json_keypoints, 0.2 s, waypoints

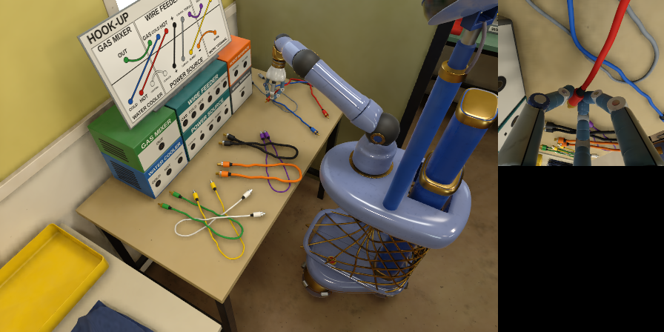R 585 -182 871, 6 25 -97, -98 21 0, 9, tips 0 -19 150, 5 7 145, -5 7 145. Base. Camera -34 956 1911, 36 -53 -76, -85 -52 -4
{"arm": {"points": [578.1, -212.1, 987.0, 598.9, -184.6, 871.2, 570.9, -178.5, 871.2], "thumb": [0.0, -19.2, 149.8], "index": [5.2, 7.2, 145.5], "middle": [-4.8, 7.4, 145.2]}, "base": [0.0, 0.0, 0.000]}

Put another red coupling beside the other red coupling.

{"arm": {"points": [571.5, -207.2, 988.7, 607.8, -183.1, 872.9, 548.7, -170.2, 872.8], "thumb": [0.0, 21.3, 123.3], "index": [-26.6, -16.6, 112.1], "middle": [27.1, -16.7, 111.2]}, "base": [0.1, -0.1, 0.000]}
